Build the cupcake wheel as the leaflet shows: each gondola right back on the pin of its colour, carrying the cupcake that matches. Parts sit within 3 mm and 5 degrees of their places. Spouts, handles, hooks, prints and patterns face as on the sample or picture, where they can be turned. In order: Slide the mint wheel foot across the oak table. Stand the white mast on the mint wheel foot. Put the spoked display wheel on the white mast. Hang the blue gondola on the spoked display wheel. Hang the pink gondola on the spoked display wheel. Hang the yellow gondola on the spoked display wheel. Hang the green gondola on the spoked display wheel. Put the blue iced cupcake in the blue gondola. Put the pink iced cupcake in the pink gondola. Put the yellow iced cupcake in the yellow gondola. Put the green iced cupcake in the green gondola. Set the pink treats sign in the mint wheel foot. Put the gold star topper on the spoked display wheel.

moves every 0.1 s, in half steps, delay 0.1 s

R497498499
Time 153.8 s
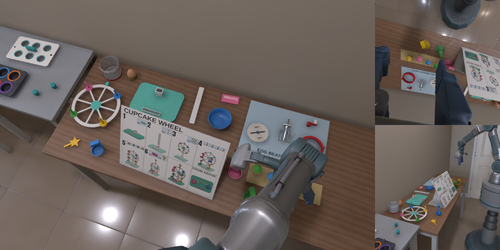C565 R555712297500600500408500539090e499600238

E510507
E535525
E569549
E600572
E619585
E618585
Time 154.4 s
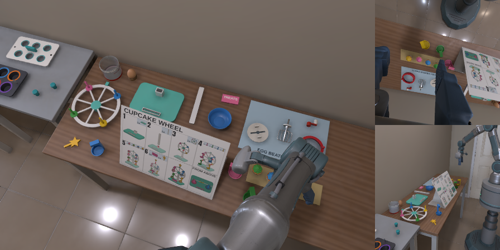C565 R555712297500600500408500539090e499600238

E598570
E564546
hold
hold
hold
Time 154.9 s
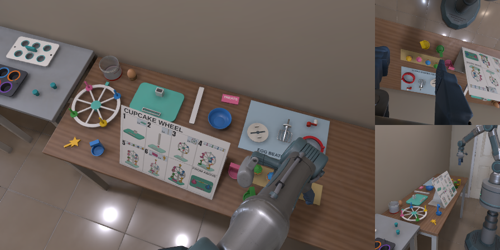C565 R555712297500600500408500539090e499600238

hold
hold
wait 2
B504505500
B510513500
B517523500
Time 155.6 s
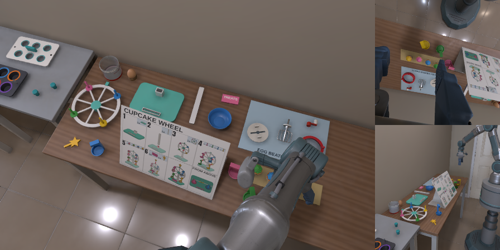C565 R555712297500600500408500539090e499600239

B524533500
B531541500
B536548500
B539552501
B541556501
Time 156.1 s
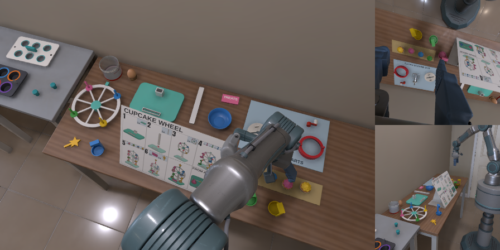C565 R544712316500600500408500539090e488600257

B542557501
B542556500
B540553500
B537549500
B532543500
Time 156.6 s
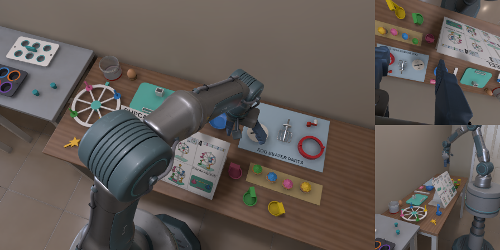C565 R526712346500600500408500539090e470600287

B526535500
B520526500
B513517500
hold
hold
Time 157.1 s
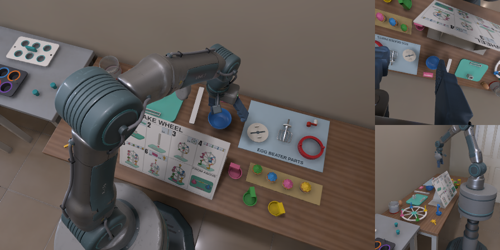C565 R515712363500600500408500539090e459600304

hold
hold
hold
hold
hold
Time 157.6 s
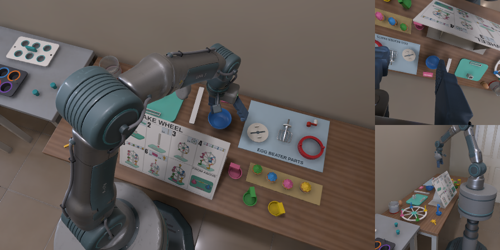C565 R515712363500600500408500539090e459600304

R496498500500500500464
R490504506502500499500
R482512514
R466524529504500498500
R452536541506500498500
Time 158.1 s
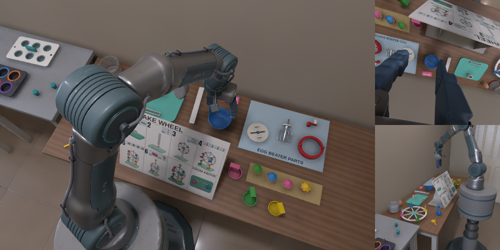C565 R513714365500600501408500539054e459600305

R438546555509500496500
R433552564511498495500
R429556568511498495500
R429558570511500495500
R429558570511500496500
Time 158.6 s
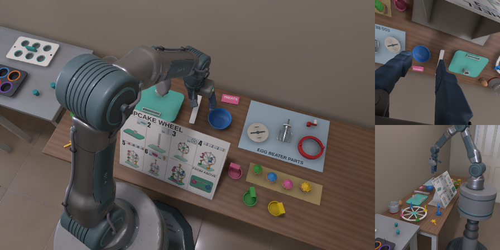C565 R498727381503600508408500538054e457603313

R429558570512498497500
R428558568512498497500
R429558570512500497500
R428558568512500497500
R428558568512498497500
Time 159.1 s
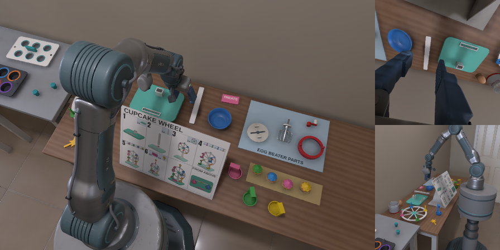C565 R481743399507598516408500538054e453609327

R427558566511498496500
R427558565511498496500
R427558565512500497500
R428558563510500498500
R434552556510498498500
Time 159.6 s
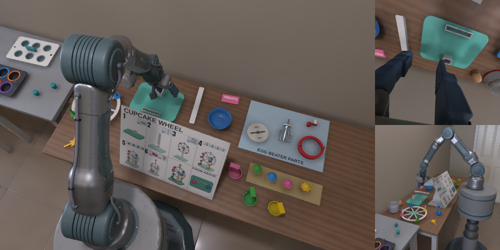C565 R463758416510596524407500538054e445619342

R444542548508498499500
R461528532506500500500
R477516519
R490506508
R494500502502498499500
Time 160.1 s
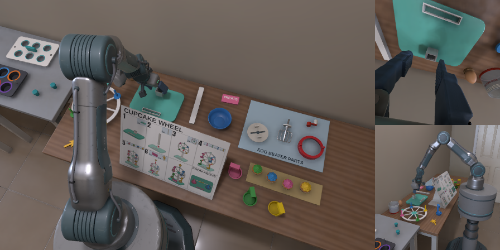C565 R452767425511595528407500537054e439628352

R497498499
hold
hold
hold
R501498497
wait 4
R500496496
R500494496
hold
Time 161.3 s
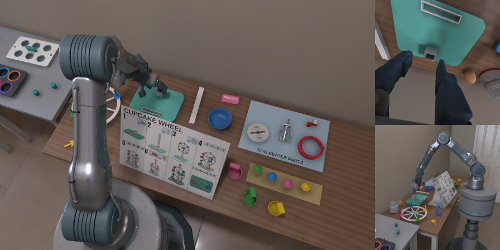C565 R452767426511595529407500537054e438628352

hold
hold
R502506499
R503516501
R505532507
R504542511
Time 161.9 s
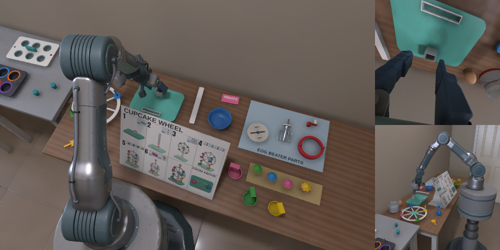C565 R452768426511595529407500537054e439629353

R504550511
R506548511
R507540508503502501500
R507526506503502501460
R504514500502500499460
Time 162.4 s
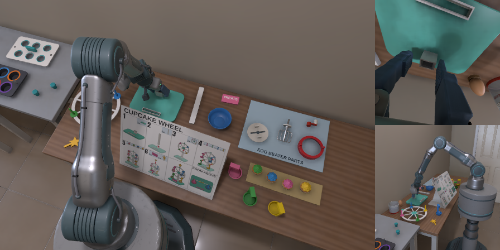C565 R453780429511595529407500537054e440639360

R506506498500500500460
R505502496500500500460
R501498497500500500465
R501498497
hold
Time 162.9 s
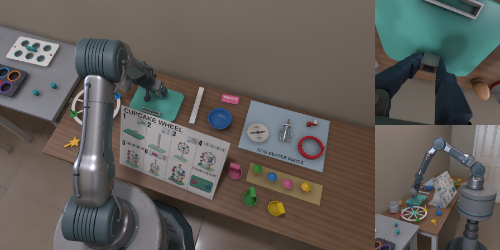C565 R454782430512595529407500537034e441641361

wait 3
R501496497
R501494497
R501492497
R501490497
hold
hold
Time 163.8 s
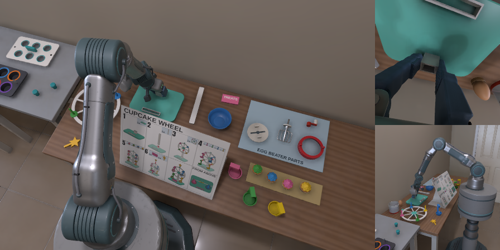C565 R455782430512595529407500537034e441641361

R499490498503502501500
R500490500503504501500
hold
R500492500501506502500
hold
hold
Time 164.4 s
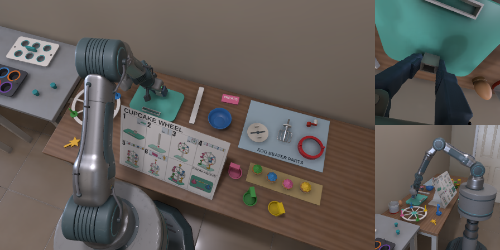C565 R455782430512595529408500539034e441641361

hold
R499492498503506501500
R501492502503510501500
R501492508503518501500
R503492512501528502500
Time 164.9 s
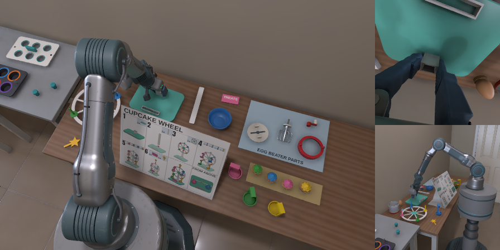C565 R455782431513595528409500542034e440641361

R503492514500534500500
R504494516500536500500
R504496514501536502500
R507496513501534502500
R503498507500526503500
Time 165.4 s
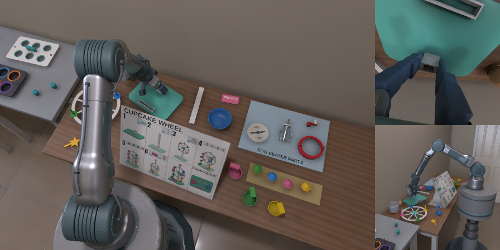C565 R456782435520595525423500564034e438645363

R501498504501518501500
hold
hold
hold
R500498497
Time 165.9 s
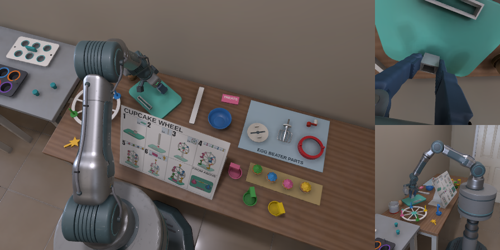C565 R457782437523595522431500573034e437647364

hold
R500498497501502501518
hold
hold
R500498497500502500500
hold
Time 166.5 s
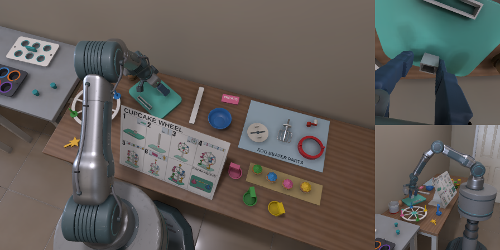C565 R457782437523595522432499573052e437647364

hold
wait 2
R500494497
R496484496
R494470494
R500454492503504503500
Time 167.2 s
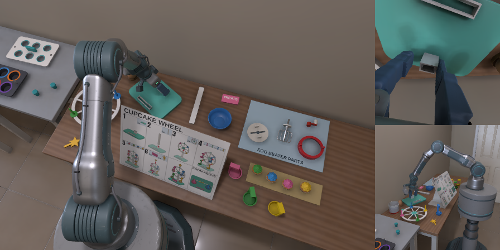C565 R456782437523595521432500573052e437646364

R511446486503510506494
R531446482506520508500
R546454479506526511500
R556466477507532514500
R560476478508536516500
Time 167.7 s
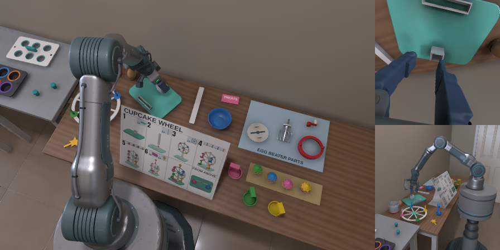C565 R461770434521595522441494581046e440637358

R556486478510538517500
R552492480511538516500
R546494481510536515500
R543494482510536516500
R539496483509536516500
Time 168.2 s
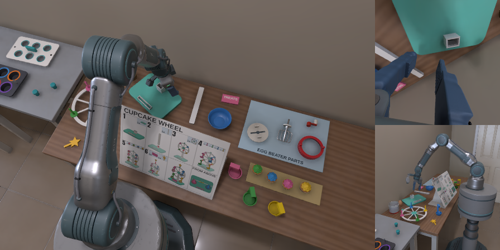C565 R474767429514596525472480594046e450633354

R537496485510538516500
R535498486510538515500
R531500486511538515500
R532500486510536516500
R529500488509536517500
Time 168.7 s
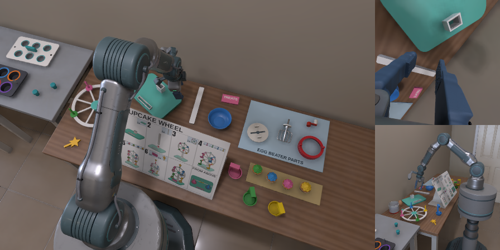C565 R483767426510595530507470595046e457632351

R528500491510536516500
R524502489510536516500
R523502490511538515500
R523502491510538515500
R523502491509536515500
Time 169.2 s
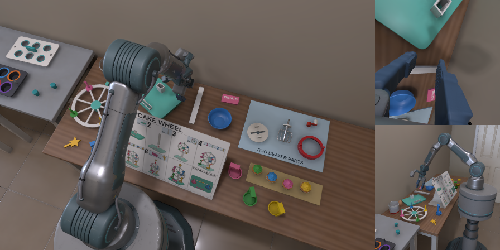C565 R490768424506593536541465584046e463632349

R523502492510536516500
R520504491509538516500
R520504492510538515500
R516504492509536515500
R518504492511536517500
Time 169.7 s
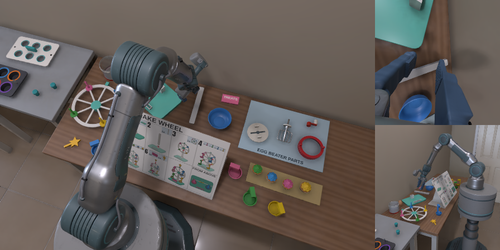C565 R496769423506591541570467563046e467633347

R516504492511538517500
R517504493509538516500
R513504494510538515500
R513504493510538516500
R514504493510538516500
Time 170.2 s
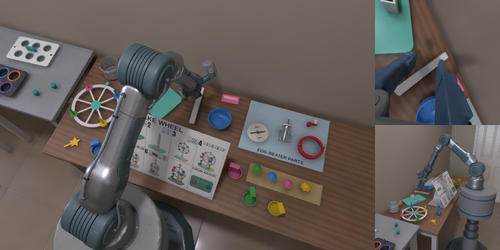C565 R500770422507588547590474534046e471634347

R514504495511536516500
R513506494511536516500
R512506495510538516500
R515504495509538516500
R514504493510536515500
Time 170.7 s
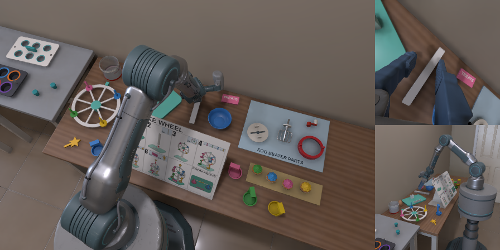C565 R504772421511585552599486501046e473635346

R513504494510534514500
R510504494507528512500
R508500497505520508500
R506498497503512504500
R500498498502506502500
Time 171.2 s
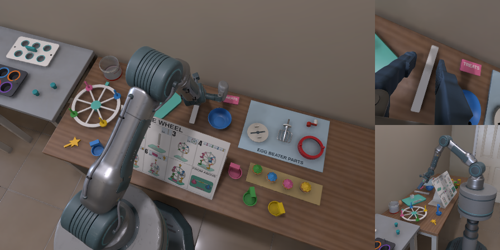C565 R508773420515582554597499474046e475637347

hold
hold
R499498498500500500500
hold
hold
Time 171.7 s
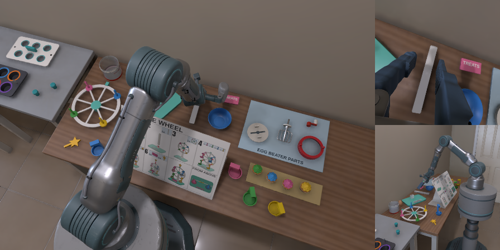C565 R508773420516582555596500472046e475637347

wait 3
R496498499
hold
R496498499
hold
hold
R498502501
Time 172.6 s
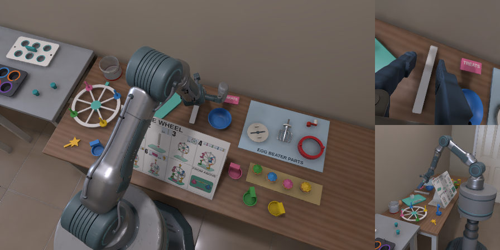C565 R508774420516582555596500472046e474637347

R497508503
R497522505
R498532507
R499542504
R499544502499500498500
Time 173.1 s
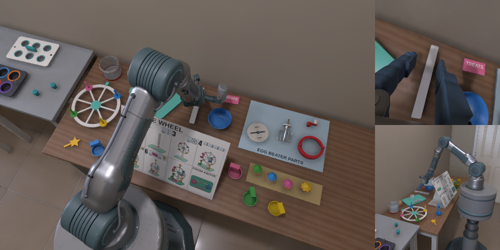C565 R508778421516582555596500472046e475641349

R498538499
R496528499
R496516499
R496508499
R496502499
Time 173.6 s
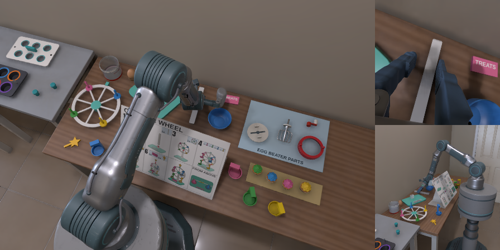C565 R508787422517582555596499472046e477648353

hold
hold
R498498499500500500460
R498498499500500500460
R498498499500500500460
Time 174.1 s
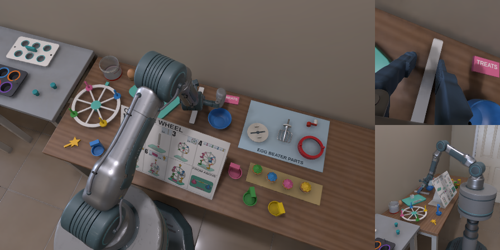C565 R508787422517582554596499472040e476648353

R498498499500500500470
hold
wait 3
R496492499500498500500
R494482500
R490464500499492496500
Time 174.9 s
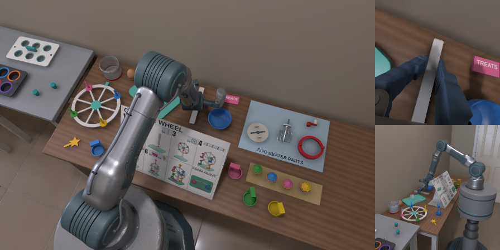C565 R507787422517582554596499472022e476648353

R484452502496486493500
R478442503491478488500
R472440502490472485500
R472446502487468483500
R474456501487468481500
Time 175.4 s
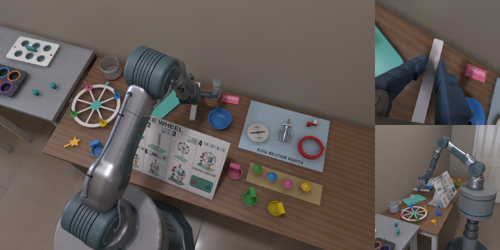C565 R503776423515584553599490486022e472639350

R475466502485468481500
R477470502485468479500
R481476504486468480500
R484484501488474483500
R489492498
